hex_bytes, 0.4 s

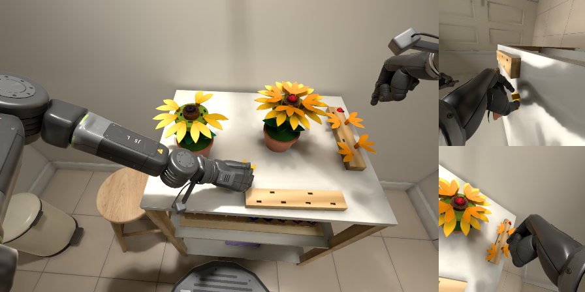R 357 310 366, 0 100 0, 15 0 99, 0, tips 21 44 80, 17 48 125, 6 43 74, -10 40 66, -22 39 60. L 63 538 303, 34 71 62, -89 4 45, 12, tips 15 -28 125, 15 -66 126, 6 -44 74, -10 -40 66, -21 -39 59. Base. Head 5 49. Camera 1358, 0 79 61, 100 1 0

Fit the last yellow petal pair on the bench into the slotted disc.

800800800800800800FFF800800800800800800800800800800800800800800800800800800800800800FFF8017C080080884A802800800800800800800800800800800800800800800
